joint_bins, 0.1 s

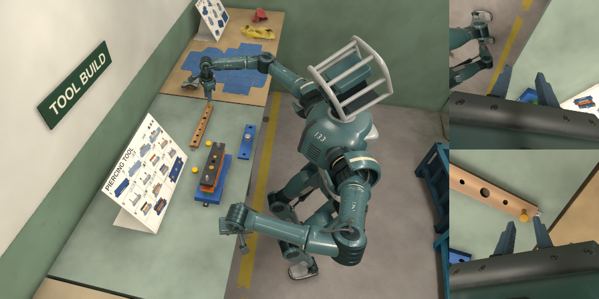R joints 98 65 -100 61 -86 89 -24, 495 -547 93, 0 0 -100, 34 -94 0, 32. L joints 121 59 -123 95 -61 77 -67, 469 296 142, -2 -26 -97, 100 -8 0, 42. Torso joints 373. Base. Camera 553 790 1122, -7 -67 -74, -99 12 -2

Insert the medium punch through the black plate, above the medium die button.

126 129 128 129 128 126 129 73 128 128 128 128 128 128 128 97 128 128 128 128
